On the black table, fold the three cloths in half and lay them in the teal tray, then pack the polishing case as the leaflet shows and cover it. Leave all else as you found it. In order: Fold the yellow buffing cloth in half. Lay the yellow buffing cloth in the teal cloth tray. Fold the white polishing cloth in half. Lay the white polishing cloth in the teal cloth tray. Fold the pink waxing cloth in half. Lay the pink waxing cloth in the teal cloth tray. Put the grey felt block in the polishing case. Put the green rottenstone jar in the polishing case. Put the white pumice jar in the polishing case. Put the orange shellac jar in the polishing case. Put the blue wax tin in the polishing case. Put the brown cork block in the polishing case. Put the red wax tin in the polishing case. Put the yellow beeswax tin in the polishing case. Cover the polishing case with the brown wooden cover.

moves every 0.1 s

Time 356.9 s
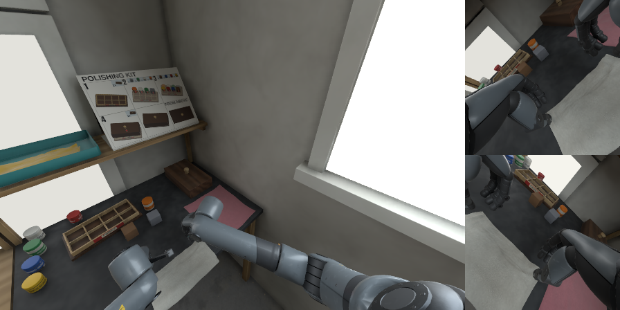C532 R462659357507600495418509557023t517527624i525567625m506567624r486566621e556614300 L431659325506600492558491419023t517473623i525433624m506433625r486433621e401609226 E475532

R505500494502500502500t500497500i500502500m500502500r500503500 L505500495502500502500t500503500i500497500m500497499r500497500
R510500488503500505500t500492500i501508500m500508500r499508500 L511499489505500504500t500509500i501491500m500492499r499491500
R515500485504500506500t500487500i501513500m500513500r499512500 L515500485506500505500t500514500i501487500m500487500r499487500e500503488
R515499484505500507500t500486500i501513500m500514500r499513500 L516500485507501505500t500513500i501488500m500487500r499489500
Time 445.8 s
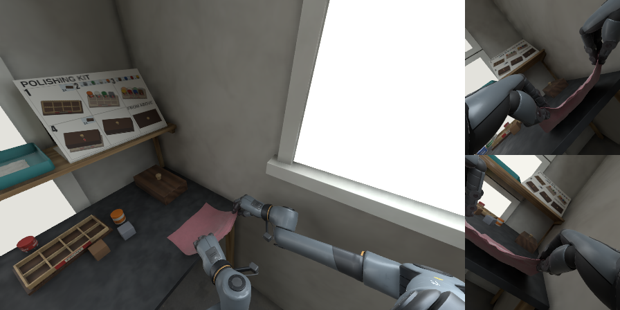C532 R505647379448578535436437545000t515543624i524552625m506552625r487548621e599600287 L478647340464578551545563436000t517464624i524449625m506452625r487453621e433615249 E475532

R508482494499500498500 L508482495498499499500
R508482494499500498500 L509482494498499498500
R508482494499500498500 L509483494498500498500
R508483495498500498500 L508484495498500499500
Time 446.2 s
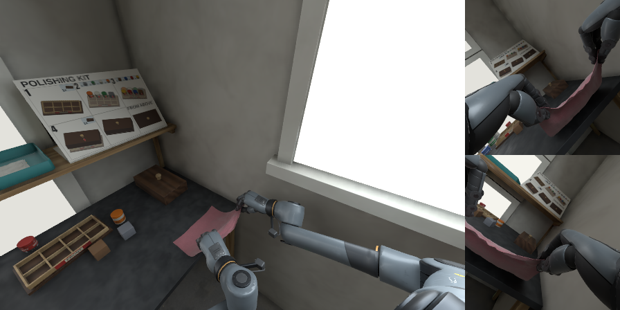C532 R509639376451580534434440546000t515543624i524552625m506552625r487548621e604593286 L482640338465580548546560434000t517464624i524449625m506452625r487453621e434615250 E475532

R506486496498500497500 L507486496498500499500
R505490497498500497500 L505489497498500498500
R502494498498500497500 L503494498497500498500
R499498500498500497500 L501498500496500498500
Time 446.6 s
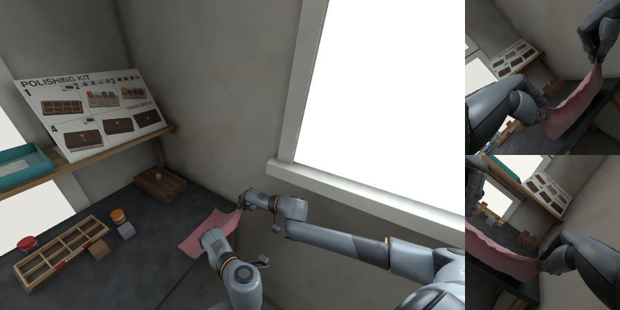C532 R510636375454583532432445548000t515543624i524552625m506552625r487548621e608586287 L484636337468583545548556432000t517464624i524449625m506452625r487453621e435615250 E475532

R496504502497500496500 L497504502496500497500
R494509504496500495500 L493509504496500496500e495499500
R492513507496500495500 L490513506495500496500
R490515508496500495500 L489515508494500496500
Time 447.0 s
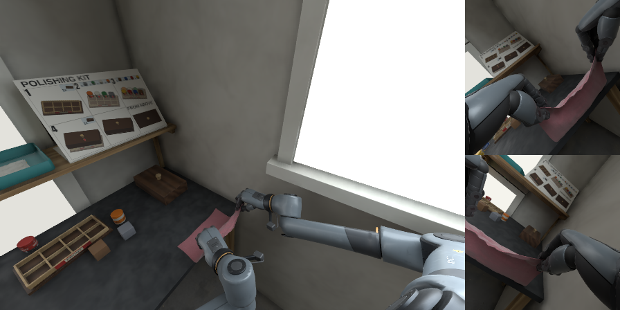C532 R508640377460588527428452551000t515543624i524552625m506552625r487548621e606583293 L481640338472588539551548428000t517464624i524449625m506452625r487453621e434615250 E475532

R488516508496500494500 L488516508494500496500
R488514508496500494500 L488515508495500496500
R489512508496500494500 L488513508495500496500
R489510507497500494500 L489511508494500496500
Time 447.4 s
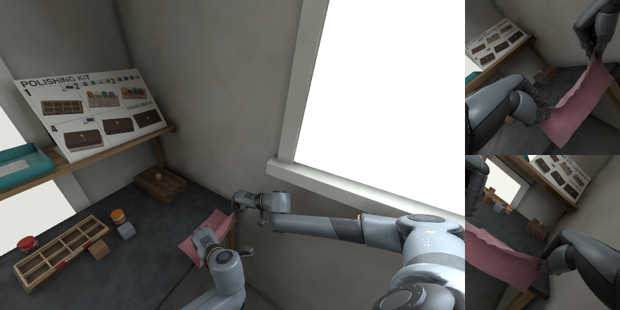C532 R503646380468592522424461553000t515543624i524552625m506552625r487548621e601580302 L476647342477592532553539425000t516464624i524449625m506452625r487453621e432615249 E475532

R489509507497500494500 L489509508494500496500
R488508507496500495500 L489508508495500496500
R489508509496500495500 L488507508495500496500
R488508508496500494500 L488507508495500496500
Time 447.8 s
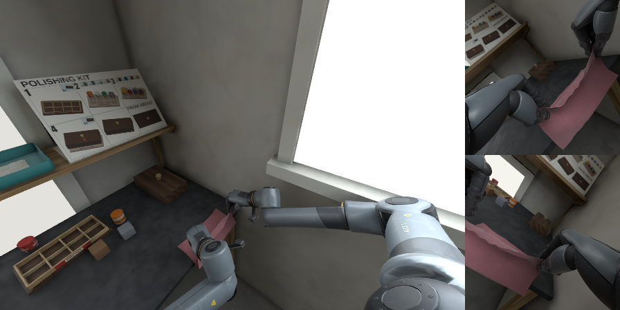C532 R498651384475596516422470555000t515543624i524552625m506552625r487548621e594576311 L472650345483596524555529422000t516464624i524449625m506452625r487453621e431615249 E475532

R488507508496500494500 L488507508495500496500
R488506508496500494500 L488507508494500496500
R489507507496500494500 L489507508494500496500e496496504
R489507507496500495500 L489507507495500496500e496495505
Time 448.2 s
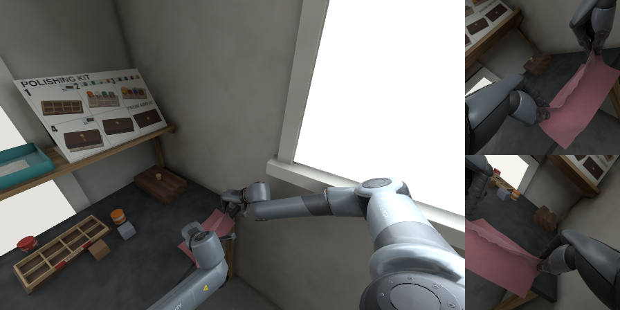C532 R494654387484598510419481556000t515543624i524552625m506552625r487548621e585571319 L467654348489598516557519420000t516464624i524449625m506452625r487453621e429614250 E475532

R489507507496500495500 L490507507495500496500
R489506507497500495500 L490507507495500496500
R490506507497500494500e478493512 L490506507495500496500
R491506507497500494500e478493511 L491506506495500497500
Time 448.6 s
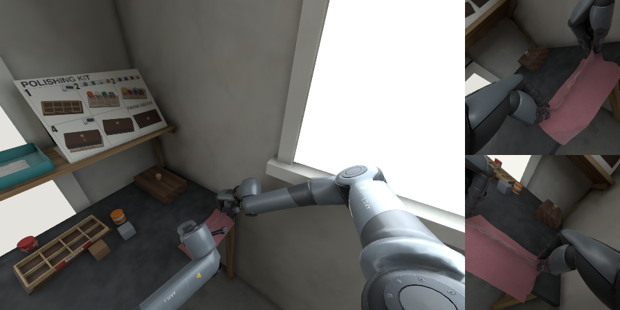C532 R489657389491600505418490557000t515543624i524552625m506552625r487548621e576566326 L463657351494600508557510419000t516464624i524449625m506452625r487453621e429613251 E475532

R490506506497500495500e476491511 L491506506495500497500
R491506506497501495500e475488510 L492506506496500496500
R492506506497500495500e474489509 L491505506496500496500
R492505506497500495500e473490508 L492505505496500497500
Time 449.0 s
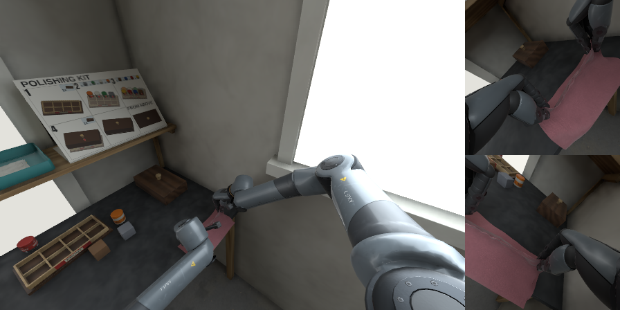C532 R486660392499600500418499557000t515543624i524552625m506552625r487548621e565562330 L459659354500600501558501418000t516464624i524449625m506452625r487453621e428611253 E475532

R492505506497500495500 L492505505496500497500
R493504506497500496500 L493505505496500497500
R494504505498500496500 L493505505496500498500
R494504504498501496500 L494503504497500498500
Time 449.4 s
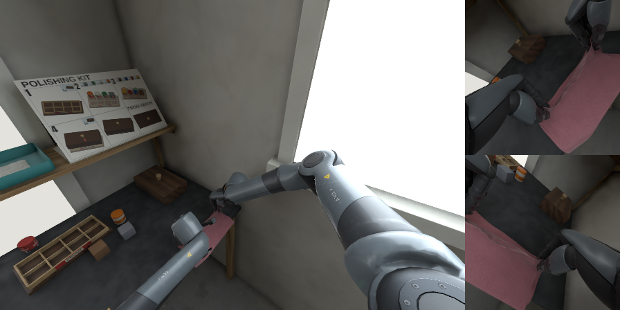C532 R483662394505600497418506557000t515543624i524552625m506552625r487548621e555561332 L457662356503600495557494418000t516464624i524449625m506452625r487453621e429610255 E475532

R496502503 L496502502498500499500
hold
hold
hold
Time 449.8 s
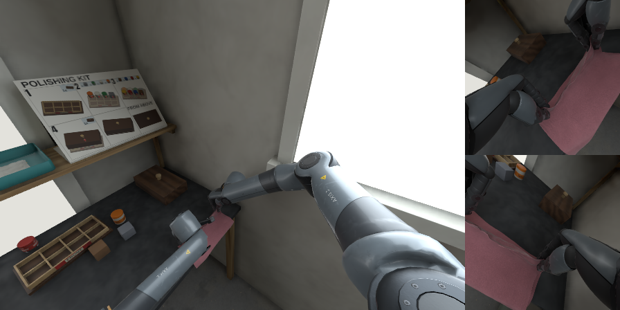C532 R482662394506600496418507557000t515543624i524552625m506552625r487548621e553562332 L456662356504600494557493418000t516464624i524449625m506452625r487453621e429609256 E475532

hold
hold
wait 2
R500502501499500498500 L499502500498500498500
R499505501497500495500 L498505501496500497500
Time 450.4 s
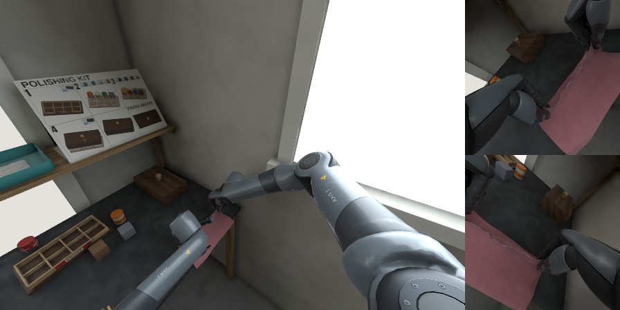C532 R482662395507600495419508557000t515543624i524552625m506552625r487548621e552562332 L456663356505600493557492419000t516464624i524449625m506452625r487453621e429609256 E475532

R498507502496499494500 L497507503494500496500
R498508502496499493500 L496508503493500496500
R499509502496500493500 L496508503493500495500
R498508502495500493500 L496508503493500495500
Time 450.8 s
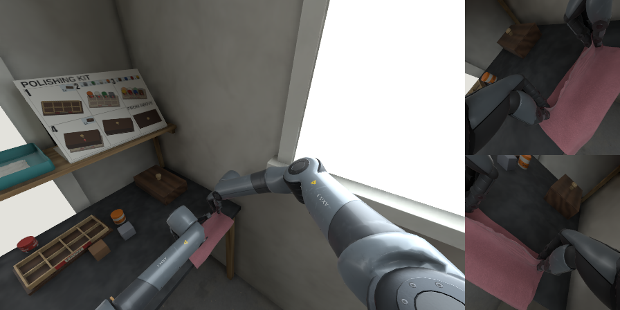C532 R482666395516598489419520556000t515544624i524552625m506552625r487548621e546566332 L455666357511598484556480420000t516464624i524449625m506452625r487453621e431607259 E475532

R498508502495500493500 L496509503493500495500
R498509501496500493500 L496508503493500495500
R499507502497500493500 L496507502494499496500
R499506501497500494500 L498505501496500497500
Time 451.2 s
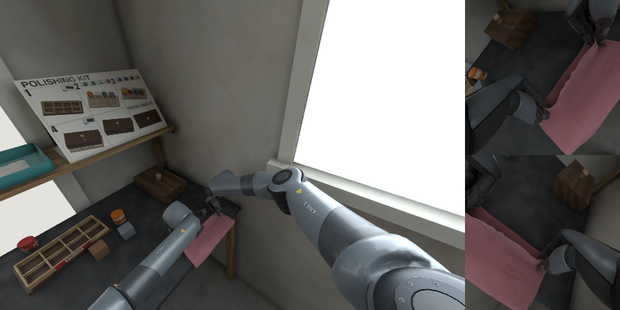C532 R482669395526595482422531554000t515544624i524552625m506552625r487548621e536573329 L454669358518595474555468423000t516464624i524449625m506452625r487453621e434604264 E475532

L499503500497500498500
L499501500
hold
hold
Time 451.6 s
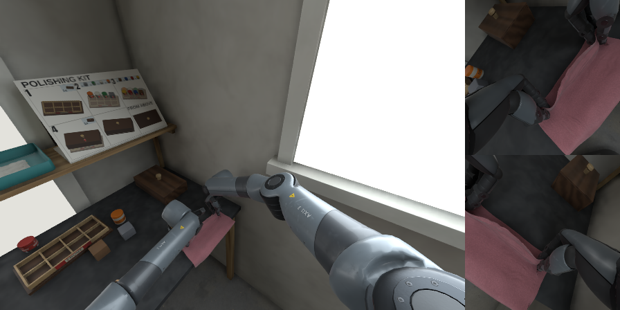C532 R481670395528594481423534554000t515544624i524552625m506552625r487548621e532575328 L453670358520594471554465424000t516464624i524449625m506452625r487453621e435603265 E475532

hold
Rt505527487 Lt504473488m500508496
Rt504517492i499489496m500496497r500504500 Lt503481492i499510495m500502497r500495500
Rt503498498i500505500m500507499r499513501 Lt501496497i501493500m500490500r499491500
Rt502485500i501513500m500511499r499516500 Lt501507500i501486500m500487500r498479502
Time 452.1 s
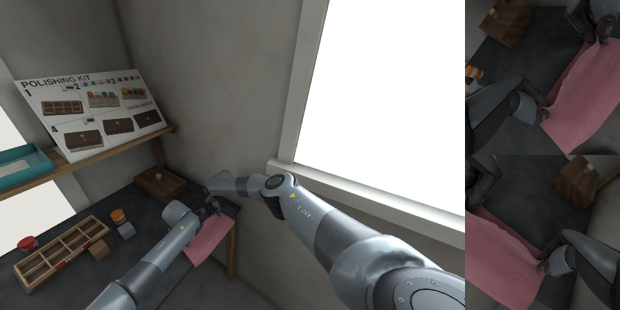C532 R482670395528594481423534554000t514542623i524552625m506553624r487553621e532575328 L453670358520594471554465424000t516463623i524448625m506449624r487448621e435603265 E475532

Rt503484500i502516500m500513500r499510500 Lt500511501i502483501m500484500r499485501
Rt501486500i501510497m500510500r499508499 Li501489500r499492499
Rt500494500i501506499m500505500 Lt500505500i500496499m500495500r500498498
Rt500499500i500502500r500503500
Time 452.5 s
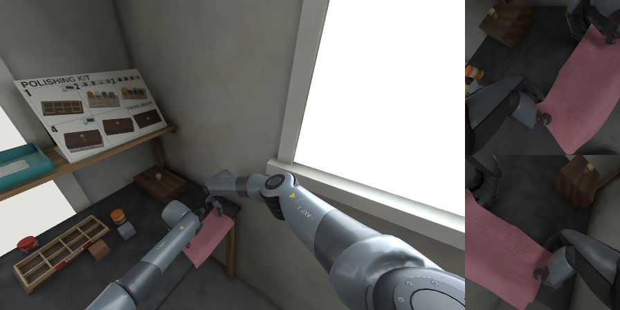C532 R482670395528594481423534554023t517526623i525566624m506567624r486566621e532575328 L453670358520594471554465424023t517473624i525433625m506434624r486434621e435603265 E475532

Li500501500
hold
hold
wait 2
R497499503499499500500 L497499502501500500500
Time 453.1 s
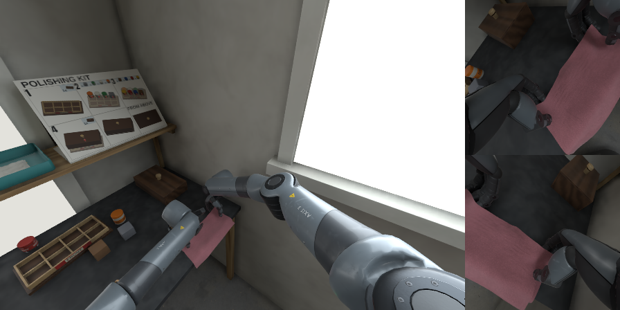C532 R481670395528594481423534553023t517527623i525567625m506567624r486567621e532575328 L453670358520594472554465424023t517473623i525434625m506434624r486433621e435603265 E475532

R494499504 L494498504
R493498503500500501500 L492496504501500500500
R494495504501500502500 L494494503502500501500
R497490503503500504500 L497490502504500503500
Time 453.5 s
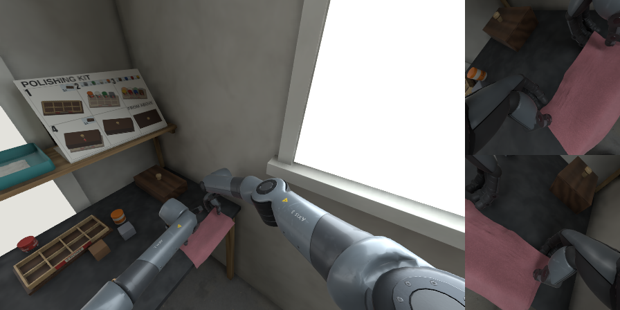C532 R479669397526595481422532553023t517527623i525567625m506567624r486567621e527577325 L451668360519595474555468423023t517473623i525434625m506434624r486433621e434602265 E475532

R499486501505500506500e532475517 L499487501506500505500
R502486500505500507500 L501487499507500506500
R503488497505500508500 L503488497507500505500
R504489496505500508500 L503489496507500505500
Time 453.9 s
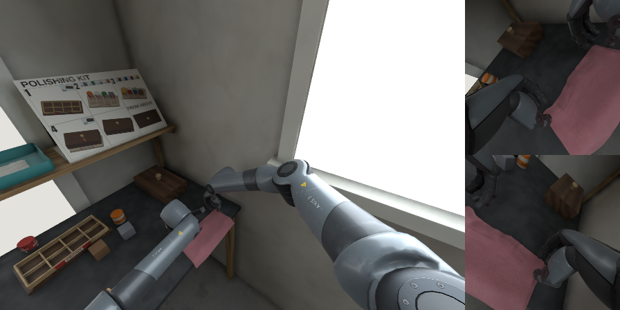C532 R479663397516598489419520555023t517527623i525567625m506567624r486567621e540567331 L451663360511598484557480420023t517473623i525434625m506434624r486433621e430605261 E475532

R506489495504500507500 L505490496507500505500
R507491494504500507500 L506492495506500504500
R507493495503500506500 L507493495505500504500e494503494
R504497496502500503500 L504496497503500502500
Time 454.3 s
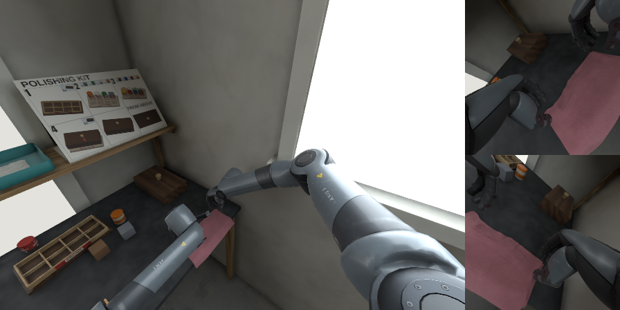C532 R481659396508600494418509556023t517527623i525567625m506567624r486567621e550560333 L453659358505600493558491419023t517473623i525434625m506434624r486433621e428607258 E475532

hold
hold
L500501500
hold
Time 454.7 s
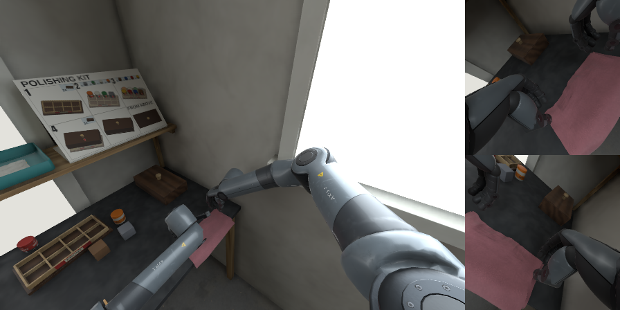C532 R481660395508600495418509556023t517527623i525567625m506567624r486567621e551559333 L453659358505600493558491419023t517473623i525434625m506434624r486433621e428607258 E475532

R501499500
hold
R501499500 L501500499
hold
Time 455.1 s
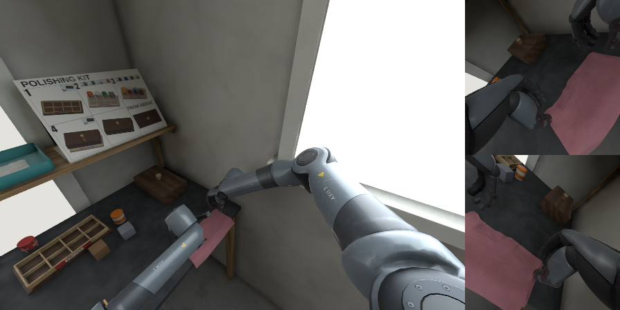C532 R482659395508600495418509556023t517527623i525567625m506567624r486567621e551559333 L453659358505600493558491419023t517473623i525434625m506434624r486433621e428607258 E475532

R500499500
hold
hold
R504500497502500503500t500494500i501506500m500506500r499506500 L505500497503500502500t500506500i501494500m500494500r499494500
R508500492503500505500t500489500i501511500m500511500r499511500e517494499 L511500494505500504500t500512500i501488500m500488500r499489500
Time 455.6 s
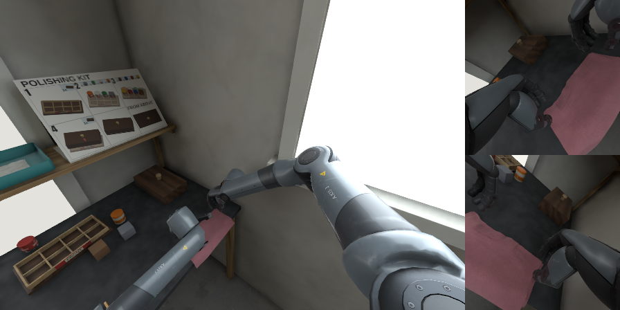C532 R483659395505600497418506556030t517524623i526570625m506570624r485570621e552558332 L455660357504600496558494419029t517476623i526430625m506430624r485430621e428608257 E475532

R511500487504500507500t500485500i501515500m500515500r499515500e528500497 L515499491506500505500t500515500i501485500m500485500r499487501
R512501485504500508500 L518499490507501505500r499490500
R512502484504500508500 L517501490508500506500
R512501486505500509500 L517501491508500506500
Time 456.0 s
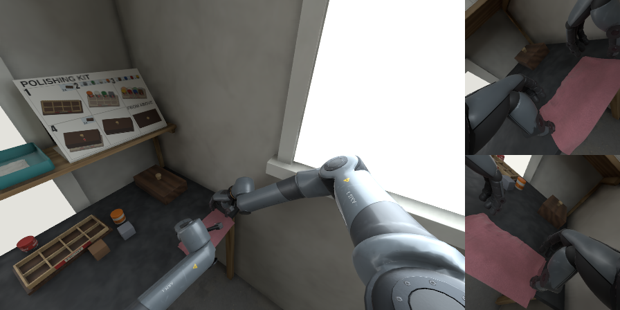C532 R487659389494600503418493556055t517511623i527583625m506583624r484583621e567562329 L461659354495600507558508419055t517489623i527418625m506417625r484418621e429611253 E475532

R512501487506500510500 L518502490508500506500r500499500
R513501488507500510500 L517502490509500506500
R513502489507500510500 L515502490510500507500
R512503490507500510500 L514502491510500508500
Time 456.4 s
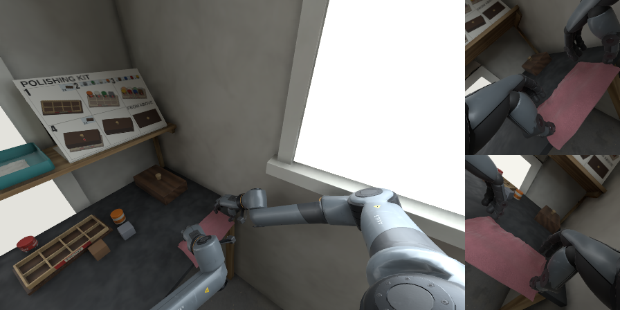C532 R491659384480597513420476555055t517511623i527583625m506583624r484583621e583577319 L468659350485597521556525421056t517489623i527418625m506417625r484417621e431614251 E475532

R511503491508501511500 L512503491510500508500
R510504492508501511500 L511504492510501507500
R510508493508500511500 L509506493511501507500
R509511495508500511500 L507509493511500507500e506501499
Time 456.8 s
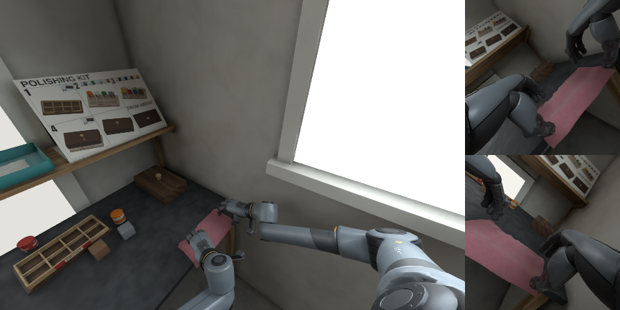C532 R495661382465591524425457551055t517511623i527583625m506583624r484583621e590594304 L472662347475590536552543426056t517490623i527418625m506417625r484417621e433616249 E475532

R509515495508500511500 L506514493510500508500e508500500
R508518496508501511500 L505518494510500508500e511502500
R507520496507501511500 L505520495510500507500e514503500
R506520497507500510500 L504520496510500507500
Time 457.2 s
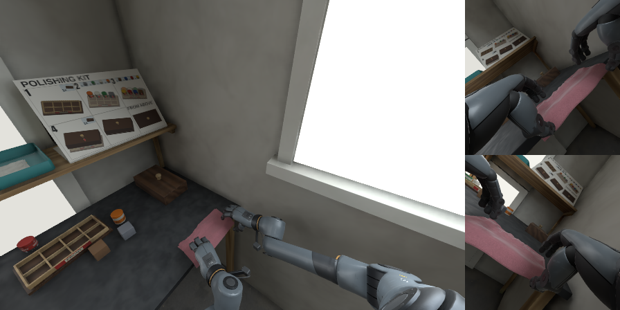C532 R498669380451580533434441546056t517511623i527583625m506583624r484583621e587608291 L474669345465580549546560434056t517490623i527418625m506417625r484417621e438617249 E475532

R504519498507500510500 L502518497510500507500
R502518499507501510500 L500517498509500507500e518499505
R498517501507501510500 L498516500509500506500e518497507
R495515502506500509500 L494514502509500506500e520497505
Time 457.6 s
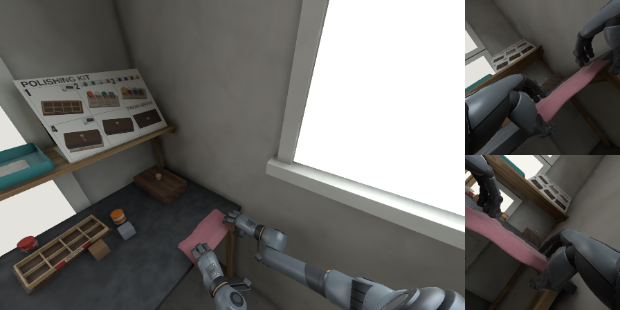C532 R498676380440568541444427539056t517511623i527583625m506583624r484583621e578615287 L474676345457568559539573444056t517490623i527418625m506417625r484417621e446616250 E475532

R493510504505500507500 L492510504507500505500
R492505506504500505500 L491504505505500503500
R489501507503500503500 L489500506503500502500
R488498508 L488499508502500502500
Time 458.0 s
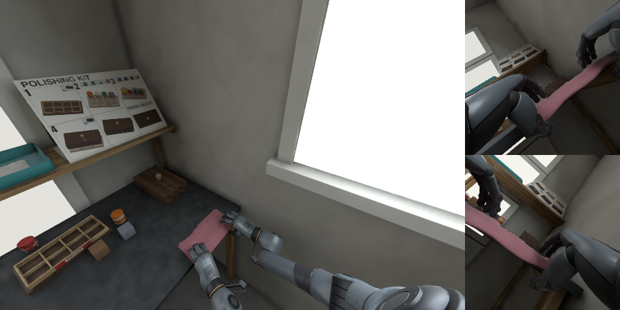C532 R493678383435562544449421535056t517511623i527583625m506583624r484583621e569618290 L469677348454562564535579450056t517490623i527418625m506417625r484417621e451616251 E475532

R492499506500500501500 L491499505
hold
R500500500 L500500500
hold
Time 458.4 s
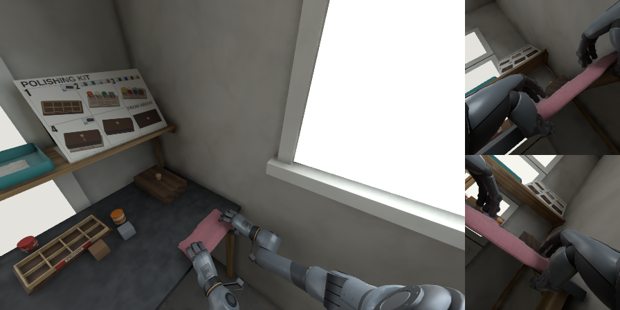C532 R492678384435561544450421535056t517511623i527583625m506583624r484583621e566618291 L468677349454561564535579450056t517490623i527418625m506417625r484417621e451615252 E475532

hold
hold
hold
R499500500 L499500500
hold
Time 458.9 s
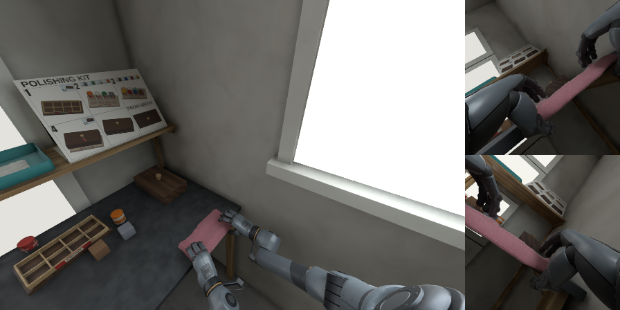C532 R492678384435561544450421535056t517511623i527583625m506583624r484583621e566618291 L468677349454561564535579450056t517490623i527418625m506417624r484417621e451615252 E475532

hold
hold
R500499500t500507500i500495500m500495500r500495500 L500499500500500499500t500494500i500505500m500505500r500505500
R500498500501501499500 L500498500
R501497500i500495500m500495500r500495500 L500497499t500495500i500505500m500505500r500505500
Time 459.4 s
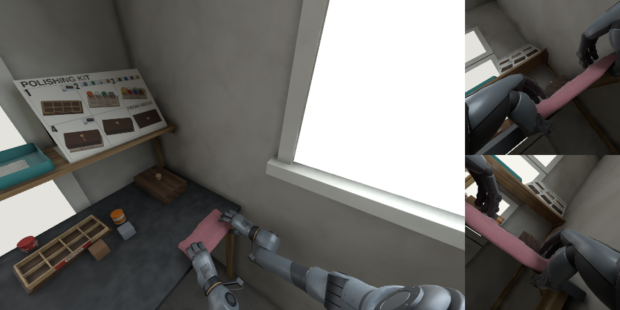C532 R492677384435562545449421535046t517516623i526579625m506579624r485579621e567618291 L468677349454562564536579450047t517485623i526422625m506422625r485421621e450615252 E475532

R502496499t500504500i500495500m500495500r500495500 L500497498t500496500i500505500m500505500r500505500
R502496499t500503500i500495500m500496500r500495500 L501497498t500496500i500505500m500505500r500505500
R503497498t500503500i500495500m500496500r500495500 L501496498t500501500i500505500m500505500r500505500
R503497498t500503500i500495500m500496500r500495500 L502496498i500505500m500505500r500505500
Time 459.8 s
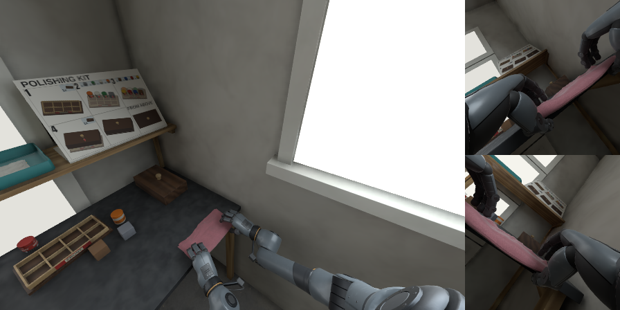C532 R493676384436562545449421535037t517520623i526573625m506574624r485573621e569618289 L468675348454562564536579450039t517484623i526428625m506428625r485427621e448616252 E475532

R503496498t500504500i500495500m500496500r500495500 L502496498i500505500m500505500r500505500
R502496498t500504500i500495500m500496500r500495500 L503497497i500505500m500505500r500505500
R502497498t500504500i500495500m500496500r500495500 L502497497i500505500m500505500r500505500
R503497498t500504500i500495500m500496500r500495500 L502497497i500505500m500505500r500505500
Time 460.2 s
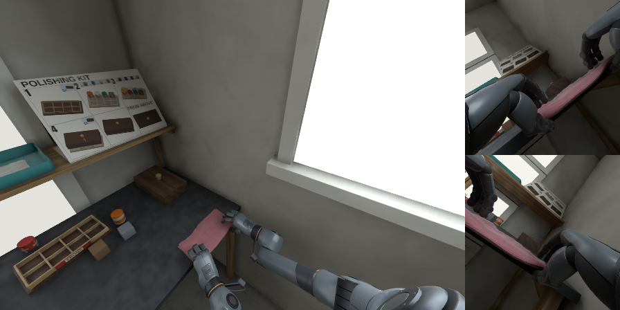C532 R494674383436562545449421535026t517524624i525566625m506569624r486566621e571618288 L469674347454562564536579450034t517485623i525434625m506434625r486434621e447616251 E475532

R503496498t500504500i500495500m500496500r500495500 L502496497i500505500m500505500r500505500
R503496498t500504500i499495500m500496500r500495500 L502496498i500505500m500505500r500505500
R502496499t500504500i499495500m500496500r500495500 L502497498i500505500m500505500r500505500
R501497499t500504500i499494500m500496500r500495500 L501497499i500505500m500505500r500505500
